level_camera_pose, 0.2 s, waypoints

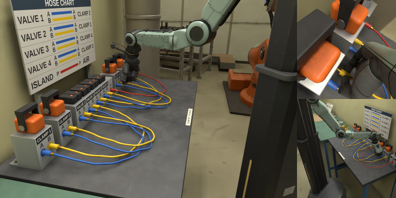R -128 419 1191, -24 91 -35, 14 38 91, 1, tips 24 41 129, 24 68 131, 8 54 75, -14 53 67. Base. Camera 462, 0 39 92, 100 0 0
R468605548476591465514538591001t500500500i500500500m500500500r500500500 B500500500

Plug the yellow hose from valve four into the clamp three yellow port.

R467605548476591465514538591000t502513493i503487492m500500501
